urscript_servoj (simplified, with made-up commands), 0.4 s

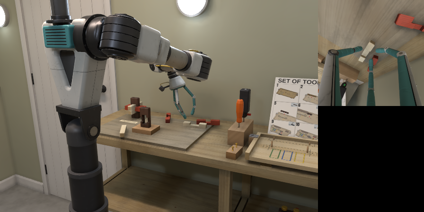R joints 71 10 -85 78 59 -103 51, 636 -35 75, 8 -31 -95, 96 26 0, 45, tips 0 -38 200, 21 12 199, -21 12 200. Torso joints 497. Base. Camera -573 -800 505, 76 60 -26, 61 -79 -3
servoj([1.2345, 0.1694, -1.4772, 1.3614, 1.0321, -1.7941, 0.8977])
rq_move(190)
set_thumb([0.000, -0.038, 0.200])
set_index([0.021, 0.012, 0.199])
set_middle([-0.021, 0.012, 0.200])
set_torso([0.497])
set_base([0.000, 0.000, 0.0000])

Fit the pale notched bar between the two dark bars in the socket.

servoj([1.2050, 0.1475, -1.5266, 1.2981, 1.0147, -1.7252, 0.8863])
set_index([0.020, 0.011, 0.200])
set_base([0.000, 0.000, -0.0001])
